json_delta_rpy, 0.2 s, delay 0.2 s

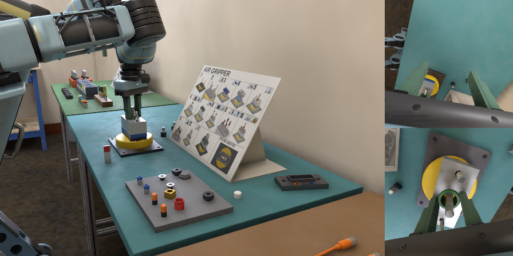R 429 90 112, 0 0 -100, -87 -50 -1, 36. L 441 362 304, 0 0 -100, 99 17 0, 68. Base. Camera 135 -989 381, 42 87 -28, 90 -43 -1

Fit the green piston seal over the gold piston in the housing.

{"right": {"grip": 0.46}}
